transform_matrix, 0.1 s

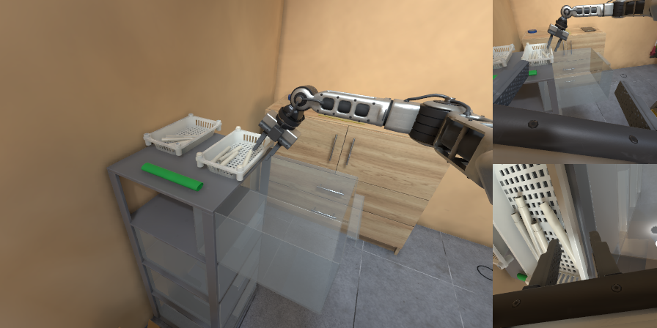R 497 -540 265, 48 7 -87, -88 0 -48, 37. L 490 79 434, -21 -97 -7, -94 22 -25, 110. Camera 253 64 619, 37 -76 -52, -89 -46 4
right matrix: 0.034 -0.876 0.482 0.497 -0.998 0.000 0.069 -0.540 -0.060 -0.483 -0.874 0.265; gripper: 0.037
left matrix: -0.258 -0.942 -0.213 0.490 -0.013 0.224 -0.975 0.079 0.966 -0.249 -0.070 0.434; gripper: 0.110

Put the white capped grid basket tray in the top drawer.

right matrix: 0.034 -0.876 0.482 0.507 -0.998 0.000 0.069 -0.538 -0.060 -0.483 -0.874 0.246; gripper: 0.031
